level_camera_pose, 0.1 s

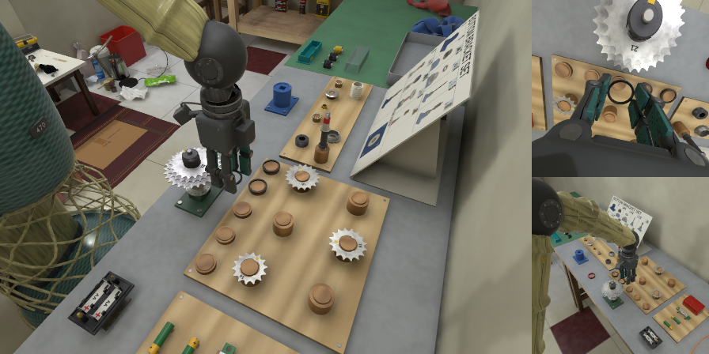R -71 434 418, 0 100 0, 48 0 88, 41. Camera 546, -1 73 68, 100 1 0
R482608354500600500548500588041

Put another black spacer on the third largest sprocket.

R474599359499600501546500589028
